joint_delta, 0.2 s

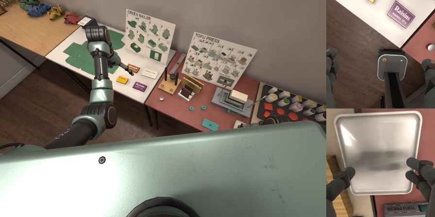R joints -40 60 87 62 -48 -58, 216 -557 48, 0 0 -100, 58 82 0, 80, tips 0 -49 145, 12 48 147, -12 48 147. L joints 37 -6 76 -5 -113 92, 589 193 266, 0 0 -100, 0 -100 0, 126, tips 0 75 145, 12 -74 147, -12 -74 147. Torso joints 945. Base. Camera 112 -9 832, 39 -4 -92, -11 -99 0

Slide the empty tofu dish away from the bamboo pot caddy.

R525465473482490477501t500500500i500500500m500500500 L500500501500500500500 B500500500
